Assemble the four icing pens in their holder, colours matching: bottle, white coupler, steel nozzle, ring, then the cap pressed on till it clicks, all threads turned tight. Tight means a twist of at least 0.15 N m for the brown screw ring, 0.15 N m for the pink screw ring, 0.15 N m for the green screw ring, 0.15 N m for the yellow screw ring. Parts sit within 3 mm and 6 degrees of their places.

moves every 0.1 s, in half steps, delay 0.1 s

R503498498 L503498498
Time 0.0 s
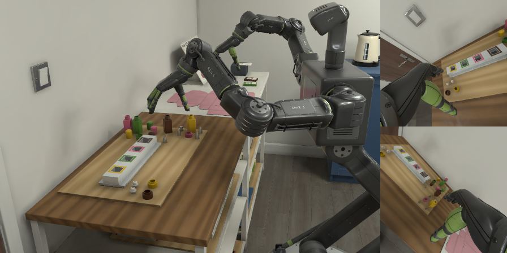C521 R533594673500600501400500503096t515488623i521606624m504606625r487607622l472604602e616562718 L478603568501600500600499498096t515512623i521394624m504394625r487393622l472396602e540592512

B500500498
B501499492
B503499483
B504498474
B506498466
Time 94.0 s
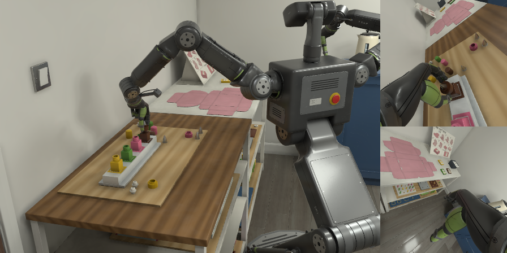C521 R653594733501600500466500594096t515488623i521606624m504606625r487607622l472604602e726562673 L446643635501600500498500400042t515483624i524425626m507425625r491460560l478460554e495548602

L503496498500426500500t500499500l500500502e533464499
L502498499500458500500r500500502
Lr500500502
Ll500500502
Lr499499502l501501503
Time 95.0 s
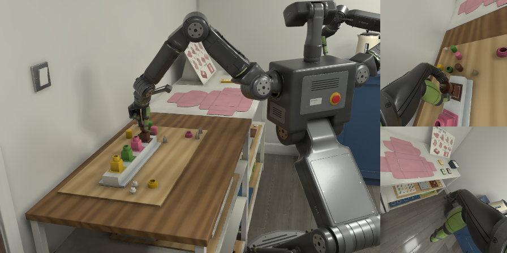C521 R653594733501600501466500594096t515488623i521606624m504606625r487607622l472604602e726562673 L446643634500600500538500408029t515477625i524433626m507432626r490460566l479461560e502540601

L501500502500522500500t501486496i499506498m499504497r500500498l500499498
L501500502500536500500t502478493i498509496m499508496r500500497l501500497
L501500502501560502500t502478493i498511496m500509496l501500497
L500500500501580502500t501478494i498513497m500511497r500500497l501500497
L500498500500578500500r500500497
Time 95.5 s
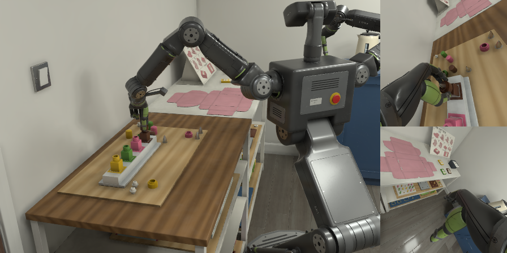C521 R653594733501600501466500594096t515488623i521606624m504606625r487607622l472604602e726562673 L446643634500600501502501400026t516474624i524433625m506432625r490460563l479461557e498544601

L500498500500564500500r500500497l500500498
L500500500500536500500r500500497l500500498
hold
Li498512496r500499497l500499498
hold
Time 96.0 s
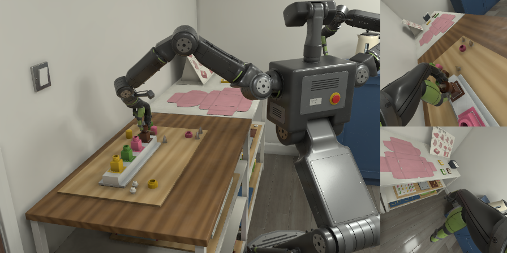C521 R653594733501600500466500594096t515488623i521606624m504606625r487607622l472604602e726562673 L446643634500600500464501407026t516475624i524434626m506433625r491460559l479461553e492552601

hold
Lt500478493r499499499l500499499
Lt500489497i499506498m500505498
L501498502500496500500t501500500i500500501m500501500r500500501l500500501
L501498502500484500500t500502500i500498500m500498500r501501501l500501501
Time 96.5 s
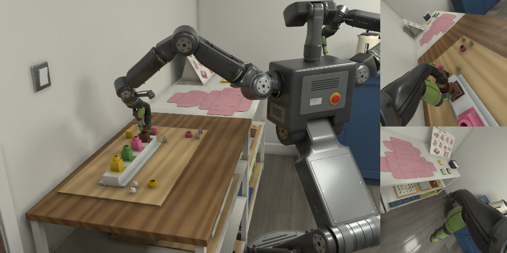C521 R653594733501600501466500594096t515488623i521606624m504606625r487607622l472604602e726562673 L446643634500600500465501406027t515476624i524434626m506433625r490459557l478459552e492552601

L501498502500468500500t500504500i500496500m500496500e515480504
L500498500498444501500t500508500i500489499m500490500r500500502l500500501
L501498502498416501500i500489499m500492500r499500504l501501503
L503496501500406500500t500503500i500494500m500495500r499501504l501501505
L502496499500416500500
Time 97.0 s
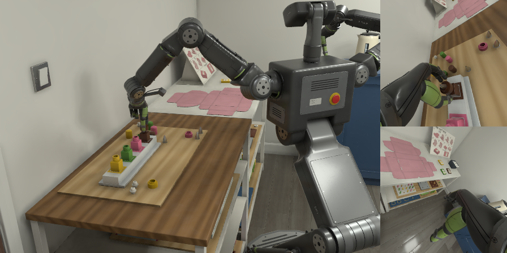C521 R653594733501600500466500594096t515488623i521606624m504606625r487607622l472604602e726562673 L446643635500600500516500401046t515484625i524423625m506423625r490460561l479461555e498545601

L500498500500442500500i500501500r500500502l500500503
L500500500m500501500r500500502l500500502
L500500500500494500500t500499500i500501500r500500502
Lr500500502l500500501
hold
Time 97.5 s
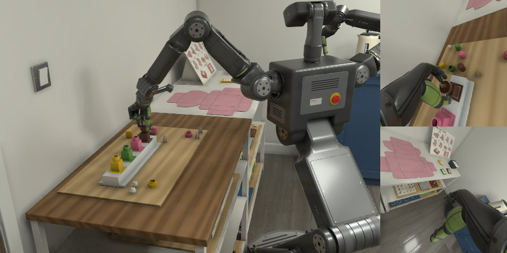C521 R653594733501600500466500594096t515488623i521606624m504606625r487607622l472604602e726562673 L446643634500600501549500413044t515483624i524424625m506424625r490461565l479461559e503540599

L501498502498502501500t500488500i500512500m500512500r500499501
L501498502498506501500i500513500
L501498502500508500500t500492500i500508500m500508500
L500498500500508500500t500495499i499501499m500500499
L500498500500516500500t501486496i499503498m500503497r500500497l500500498
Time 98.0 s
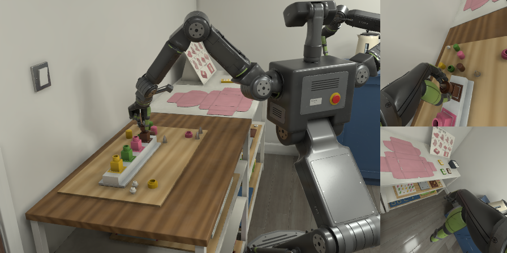C521 R653594733501600501466500594096t515488623i521606624m504606625r487607622l472604602e726562673 L446643634500600500546500411029t515477625i524432626m506432626r490460566l479461559e503540600

L501498502500528500500t502479493i498508497m500507496l501500497
L501498502500548500500t501481494i499510497m500509496r500500497e480520509
L501498502500572500500t501480495i499513497m500511497r500500497l501499497
L500500500500580500500t500481495r500500497
L500500500502572499500l500500498
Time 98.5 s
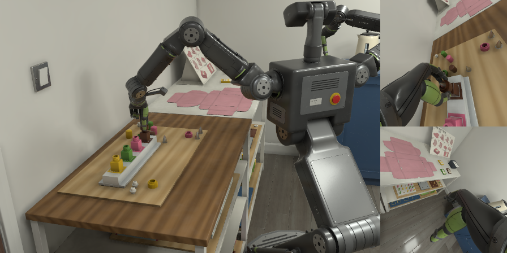C521 R653594733501600501466500594096t515488623i521606624m504606625r487607622l472604602e726563673 L446643634500600500503500400027t516474624i524432625m506432625r490460561l479460555e498544601

L502498499502552499500t500479494i498511497r500500497l500500498
L502498499500524500500
Lr500499497l500499498
hold
hold
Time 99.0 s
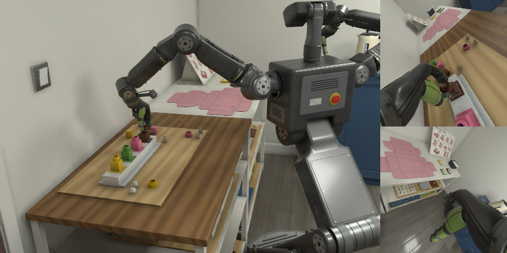C521 R653594733501600501466500594096t515488623i521606624m504606625r487607622l472604602e726563673 L446643634500600500473500404027t516474624i524432625m506433625r490459558l479460552e493551601

L501498502500496500500t500489498i499506499m500505499
L501498502500492500500t501500500i500501500m500501500r500501501l500500501
L501498502500478500500t500502500i500498500m500498500e511486505
L501498502500458500500t500503500i500496500m500496500
L501498502500428500500t499507500i500492500m500491500r500500502l500500501
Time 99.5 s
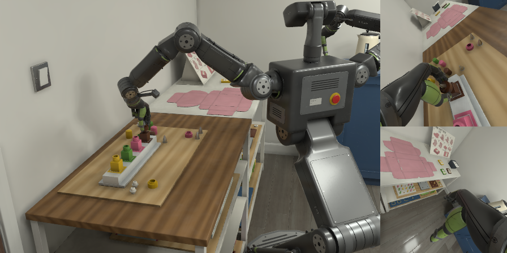C521 R653594733501600501466500594096t515488623i521606624m504606625r487607622l472604602e726562673 L446643634500600500485500401031t516477625i524431625m506431625r490460558l478459553e494549601

L501498502500406500500r500500503l501501504
L503496501500408500500i499496500m500496500r500501504
L502496499498428501500t500501500r500500502l500500503e531470499
L502498499498458501500r500500502l500500502
L500500500500486500500r500500502l500500502
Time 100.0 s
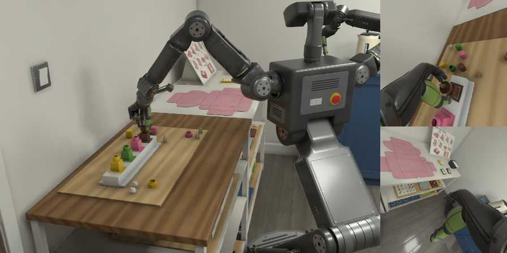C521 R653594733501600501466500594096t515488623i521606624m504606625r487607622l472604602e726562673 L446643634500600500554500416045t515483625i524424626m506424626r491460562l479460557e503539600

hold
Lr500500502
Ll500500501
Lr500500502
L501498502500502500500t500487500i500512500m500512500r500499501
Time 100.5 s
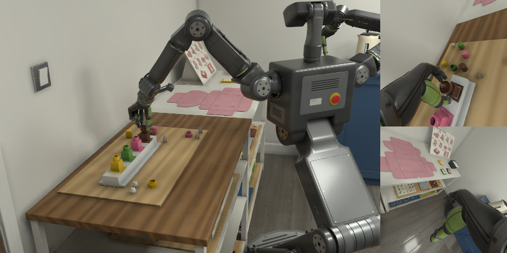C521 R653594733501600501466500594096t515488623i521606624m504606625r487607622l472604602e726562673 L446643634500600501556500417044t515483625i523424626m506424626r491460565l479460559e504539599

L501498502500504500500
L500498500500508500500t500494500i500506500m500505500
L500498500500510500500t500494498i500501499m500501498
L500498500500514500500t501485496i499504498m500505497r499500497l500500498
L501498502500526500500t502479493i499508497m500509496
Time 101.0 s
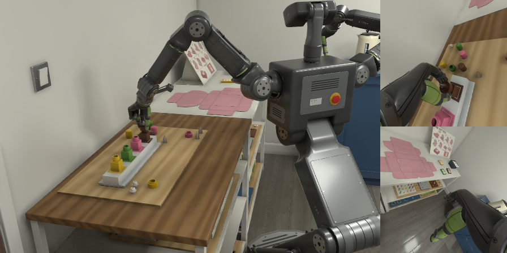C521 R653594733501600501466500594096t515488623i521606624m504606625r487607622l472604602e726562673 L446643634500600501551500414029t515475625i524432626m506431625r491460566l479460559e503539600

L501498502500548500500t501481494i499509497r500500497l501500497
L501498502501572502500t500483496i499510498m500511497r500500497l501499498
L500498500501580502500t500487497i499508499m500509498l501499498
L502498499500574500500t500486496i499509498m500509497r500500497l500500498e468536510
L502500499500552500500t500483495l500500498
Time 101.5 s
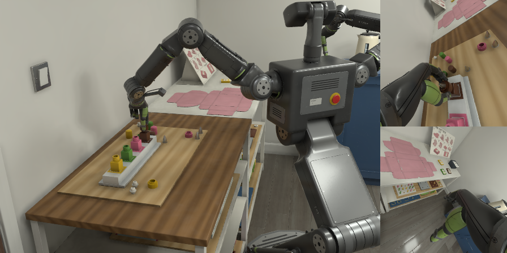C521 R653594733501600501466500594096t515488623i521606624m504606625r487607622l472604602e726563673 L446643634500600500498500400027t516474624i524432625m506432625r490460561l479459555e498545600

L503498501500522500500t500482495m500509497r500499497l500500498
Ll500499498
L503498501500500500500r500499498l500499498
L501498502r500499498l500499498
hold
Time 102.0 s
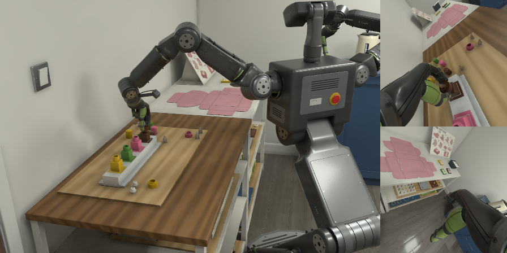C521 R653594733501600501466500594096t515488623i521606624m504606625r487607622l472604602e726562673 L446644634500600500481500402027t515474624i524433625m506432625r490459557l478459552e495549601

hold
Lt501482495r499498499
L500496500500498500500t500491498i499504499m500505499r500499500
L501498502500496500500t499500500i500501500m500501500r500501500
L501498502500486500500t500502500i500498500m500498500
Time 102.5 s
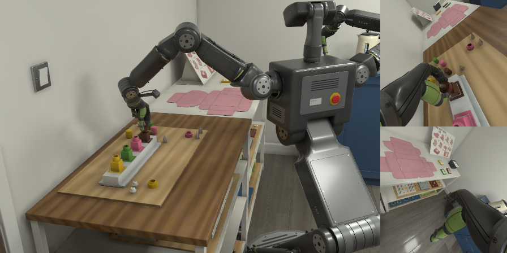C521 R653594733501600500466500594096t515488623i521606624m504606625r487607622l472604602e726562673 L446643634500600500482500402028t515475624i524433625m506432626r490457556l478458551e494549601

L503498501500468500500t500504500i500496500m500496500r500501500
L502498499500444500500t500507500i500491500m500492500r500501502l500501501
L501496502500416500500r500501504l501503503
L501496502500406500500t500504500r500501507l501502505
L502498499497416499500t500501500i500499500l500501503e535466498
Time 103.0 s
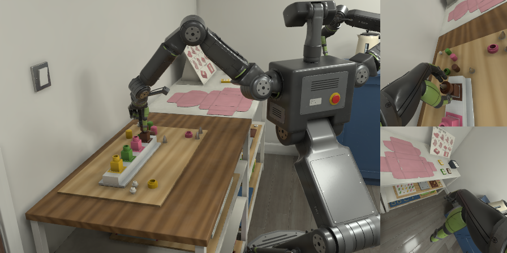C521 R653594733501600501466500594096t515488623i521606624m504606625r487607622l472604602e726562673 L446643635500600501532501405044t515483625i524424625m506424626r490460559l478460553e500543600

L502498499497442499500r500500504l500500502
L500498500498474501500l500500502
Lr500500502
L500500500500500500500r500500502
Ll500500502
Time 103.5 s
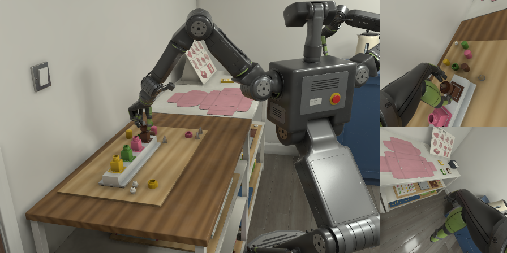C521 R653594733501600500466500594096t515488623i521606624m504606625r487607622l472604602e726562673 L446643634500600500563500423045t515483624i524424625m506423626r490460565l478461557e505538599

L501500502500502500500t500488500i500512500m500513500l501500502
L501498502500504500500
L500498500500508500500t500488500i500511500m500508500
L500498500500510500500t501496498i499500499m500500498
L500500500500516500500t502487496i498503498m500503497r500500497l500500498
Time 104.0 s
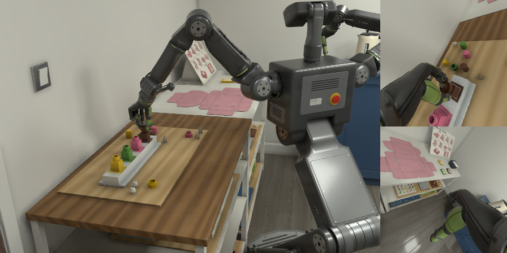C521 R653594733501600501466500594096t515488623i521606624m504606625r487607622l472604602e726562673 L446643634500600500560500420029t515476625i525433626m506432626r490460566l479461559e505538599

L500500500500526500500t502480493i498507497m500508496
L500498500500548500500i499509498r500500497l501500497
L501498502501572502500t500481495i499512498m500511497r500500497
L501498502501580502500t500482495i499512497r500500497l501500498e465536509
L500498500500574500500r500500497l500500498
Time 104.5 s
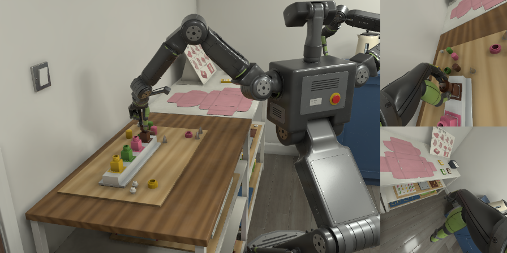C521 R653594733501600501466500594096t515488623i521606624m504606625r487607622l472604602e726563673 L446644634500600500521500402027t516474624i524431625m506432625r491460562l480461556e500542600

L502498499500552500500r500500497l500500498
L503498501500522500500
Lt500480494i498509497m500509496r499499497l500499498
hold
hold
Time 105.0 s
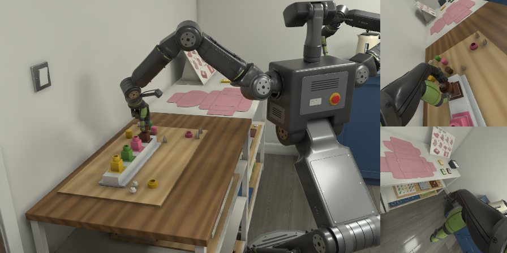C521 R653594733501600501466500594096t515488623i521606624m504606625r487607622l472604602e726563673 L446644634500600500490500401027t516474624i524432625m506432625r490460558l479460553e496548601

L501498502500498500500t500490498i499505499m500505499r501500500
L501498502500492500500t501500500i501500500m500500501r501500501l500501501
L500498500500476500500t500502500i500498500m500498500
L501498502500458500500t500504500i500496500m500496500
L501498502500430500500t500507500i500493500m500492499r499501502l500500502
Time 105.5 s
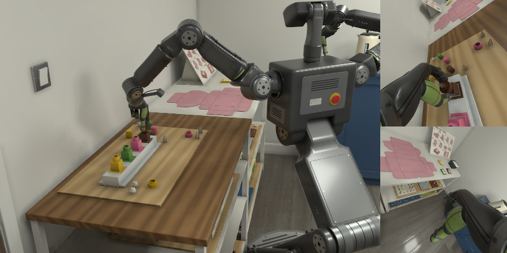C521 R653594733501600501466500594096t515488623i521606624m504606625r487607622l472604602e726563673 L446644634500600500503500400031t516477624i524430625m506431625r491460558l478461553e497546601

L501496502500406500500t500507500i500494500m500493500l501501502
L503496501500408500500t500504500m500496500r499499504l501501503
L502498499500426500500r500499504
L502500499500458500500r500500503l500500502
Lt500499500r500500502l500500502
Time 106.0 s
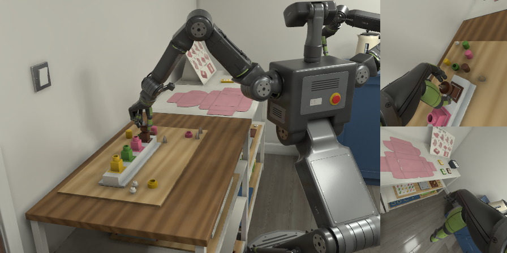C521 R653594733501600500466500594096t515488623i521606624m504606625r487607622l472604602e726562673 L447644634500600501568500427045t515483624i524424625m506424625r490460563l479462556e505539597

Lr500500502
Lr500500502l500500502
Lt500494500i499505500m500506500r500500502l500499502
L500498500500504500500t500488500i499511500m500512500
L500498500500506500500i500511500m500512500
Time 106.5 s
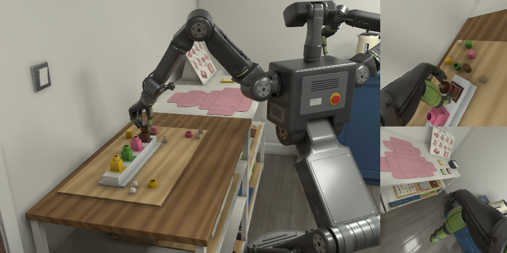C521 R653594733501600501466500594096t515488623i521606624m504606625r487607622l472604602e726563673 L446644634500600501570501428038t515480624i524426625m506427625r490460566l478461559e505538596

L500498500500508500500t500499500i500499500m500501500
L500498500498510501500t500492498i500499500m500502498r500500498l501500498e498498518
L498498501498520501500t501484495i499503498m499505496r500500497
L498498501500536500500t501481494i499508498m499509496l501500497
L501500502502560499500r500500497
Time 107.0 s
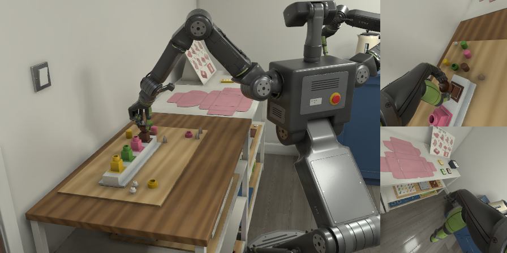C521 R653594733501600501466500594096t515488623i521606624m504606625r487607622l472604602e726562673 L446643634500600500559500419028t516473624i523431625m506430625r490460564l479461558e505538599

L500500500500580500500t500482495i499510498m500513496r500500497l501500497
L502500499500580500500t499486497i499508499m500511497r500500497
L502498499500564500500t500484495i499509498m500512496r500500497l500500498
L503498501500536500500t500481495r500500497l500500498
L501498502500512500500l500500498
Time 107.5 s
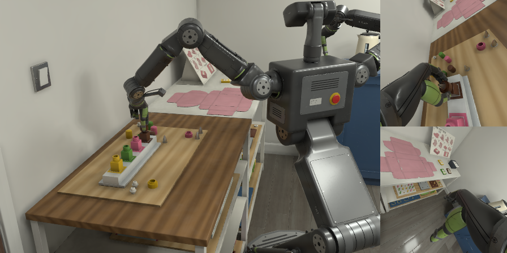C521 R653594733501600501466500594096t515488623i521606624m504606625r487607622l472604602e726562673 L446644634500600500501500400027t516474624i523432625m506432625r490460560l479461554e497545601

Lt499484496i499506499m500509497r500499498l500499498
Lt499487497i500504499m500507498
Lt499490497i500503499m500506498
L500498500500496500500t500497499i500501499m500502499r500501500
L500498500500492500500t500501500i500499500m500499500r500501501l500501501
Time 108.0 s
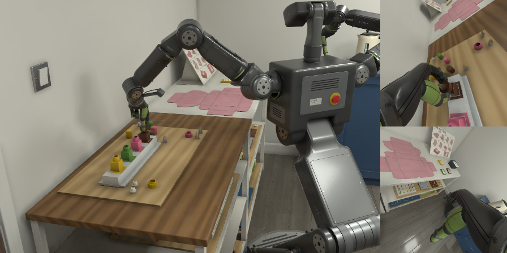C521 R653594733501600501466500594096t515488623i521606624m504606625r487607622l472604602e726562673 L446644634500600500499500400028t516475624i524432625m506431625r491459557l479460552e497546601

L501498502500478500500t500503500i500497500m500497500
L501498502500458500500t500504500i500495500m500495500
L501498502500428500500t500507500i500493500m500493500r500500503l500500503
L501498502500406500500i500495501m500495500e537462494
L503496501500408500500m500498500r500501503
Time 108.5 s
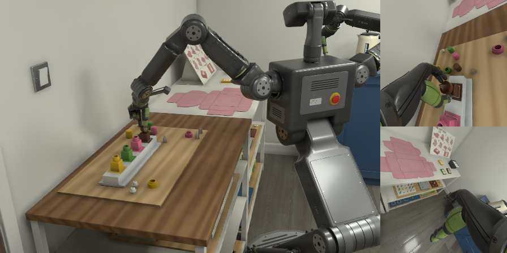C521 R653594733501600501466500594096t515488623i521606624m504606625r487607622l472604602e726562673 L446644635500600500540500408041t516481624i524426625m506425625r491460560l478461555e500542600

L502496499500428500500t499501500r499499504l500500502
L502498499498458501500
L500500500r500499503l500500502
L497500499500498500500r500500502
Ll501500502
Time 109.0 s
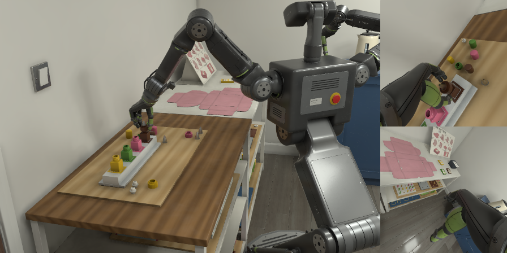C521 R653594733501600501466500594096t515488623i521606624m504606625r487607622l472604602e726562673 L446644634500600500576500435044t515483624i524424626m506424625r490460565l478461558e506538595

Lr500500501
Lt500494500i500507500m500506500
L503498501500504500500t500488500i500513500m500512500
L503498501500506500500m500512500
L500498500500508500500t500492500m500505500
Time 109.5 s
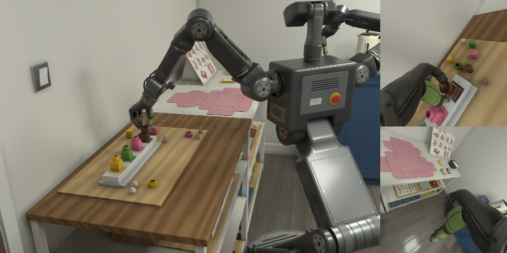C521 R653594733501600501466500594096t515488623i521606624m504606625r487607622l472604602e726562673 L446644634500600501575500434030t515477624i524432626m506432626r490460566l479461559e505538595

L500498500498510501500t501497499i499504499m500501499
L500500500500520500500t501488497i499507498m500504498r500500498l500500498
L500500500500536500500t502480494i498511496m500509496r500500497
L501498502500562500500t501478493i498512496m500509496l501500497
L501498502500580500500t501478493i498513496m500511496r500500497
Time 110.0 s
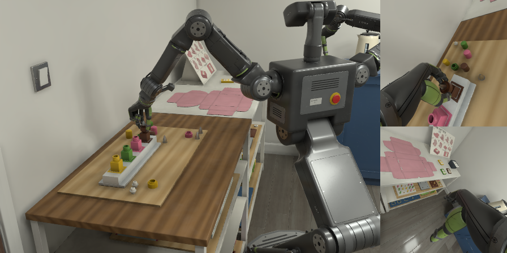C521 R653594733501600501466500594096t515488623i521606624m504606625r487607622l472604602e726562673 L446644634500600500558500418027t516475624i524434626m506433625r490460564l479461557e504538599

L500500500500578500500t501478494r500500497l501499498
L502500499500564500500r500500497l500500498
L503498501502536499500r500500497l500500498
L503498501502512499500
Lr500499497l500499498
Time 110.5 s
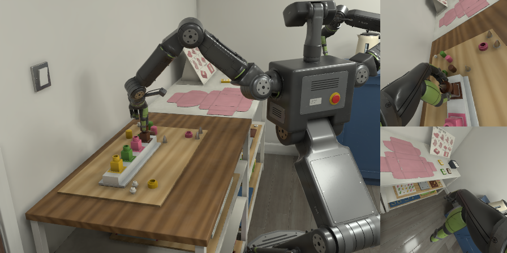C521 R653594733501600501466500594096t515488623i521606624m504606625r487607622l472604602e726562673 L446644634500600500508500400027t515475624i524434626m506434625r490460560l479460554e498545600

hold
Lt501483496i499510498m500508498l500500499
L500498500500496500500t500494499i500503499m500503499r500501501l500501501
L500498500500492500500t500501500i500499500m500499500
L501498502500476500500t500503500i499496500m500497500e512488507
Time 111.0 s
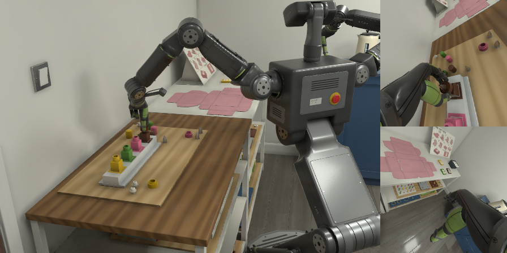C521 R653594733501600500466500594096t515488623i521606624m504606625r487607622l472604602e726562673 L446644634500600500509500400028t515476624i525433626m507433625r491460558l479460553e498545600

L501498502500458500500t500505500i499495500m500495500
L499498503500428500500t500508500i499490500m500491500r500500502l500500502
L499496503500408500500t500505500i500493500m500493500
L502496499498410501500t500502500r499499504
L502498499498426501500t500499500r499499504l500500502
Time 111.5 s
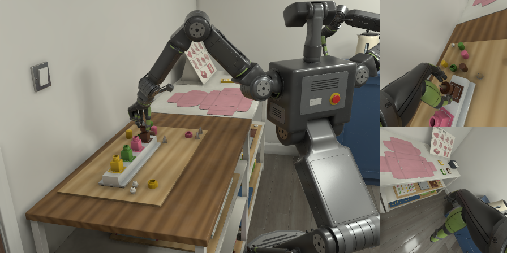C521 R653594733501600500466500594096t515488623i521606624m504606625r487607622l472604602e726562673 L446644635500600501563501422045t515484624i524423626m507424625r491460561l478460555e504539599

L502500499499458498500
L501500497499486498500r500500502l500500502
L497498499498498501500r500500502
Ll501500502
L501500502
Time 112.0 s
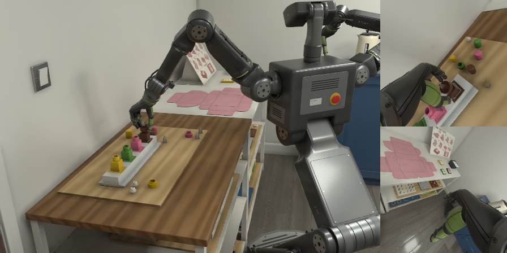C521 R653594733501600501466500594096t515488623i521606624m504606625r487607622l472604602e726562673 L446644634500600500581500442044t515483624i524423626m507423625r490460565l478460558e506539592

hold
Ll500500501
L500498500
hold
hold
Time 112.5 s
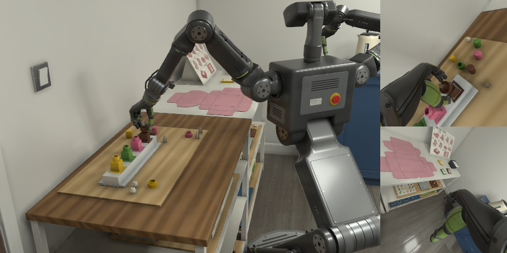C521 R653594733501600501466500594096t515488623i521606624m504606625r487607622l472604602e726563673 L446644634500600500581500441044t515483624i524423626m507423625r490460566l478461559e506539591

hold
hold
hold
hold
L500498500500472500500e494522448
